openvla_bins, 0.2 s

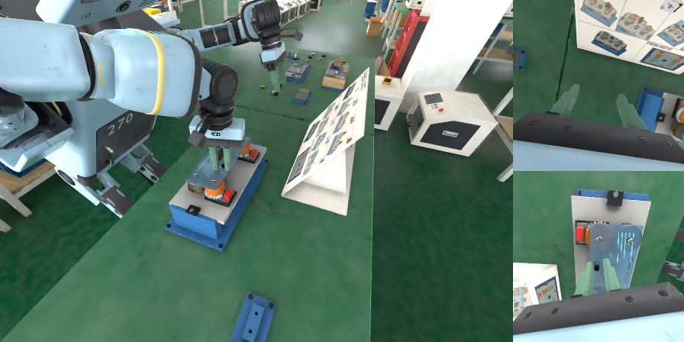R -86 -16 567, -3 72 69, -100 -8 4, 17. L 84 -307 808, 27 77 58, -35 64 -68, 68. Base. Camera 533, 2 -72 -69

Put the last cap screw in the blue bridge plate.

129 127 128 130 84 86 40 128 128 128 128 128 128 158 128 128 128
